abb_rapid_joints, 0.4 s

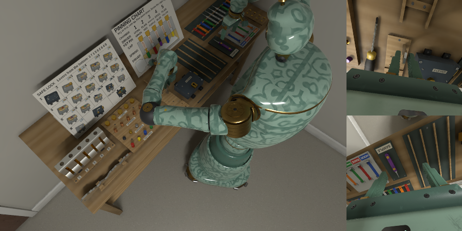R joints 119 69 -118 126 -116 97 -144, 370 -306 1048, 0 0 -100, 17 99 0, 83. L joints 75 31 -83 100 108 -109 -79, 455 120 945, 0 0 -100, -3 -100 0, 18. Torso joints 377. Base. Camera 28 653 1950, 25 -37 -89, -78 -63 4
T_ROB_R: MoveAbsJ [118.9,68.5,-117.5,126.4,-115.8,97.1,-144.2], vmax, fine, tool0;
T_ROB_R: g_MoveTo 82.9;
T_ROB_L: MoveAbsJ [75.4,30.8,-83.0,99.7,107.6,-108.7,-78.7], vmax, fine, tool0;
T_ROB_L: g_MoveTo 18.2;
Set_torso [377.2];
Set_base [0.0,0.0,0.0];

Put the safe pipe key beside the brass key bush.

T_ROB_L: MoveAbsJ [75.5,30.8,-83.0,99.6,107.8,-108.8,-78.8], vmax, fine, tool0;
T_ROB_L: g_MoveTo 0.2;
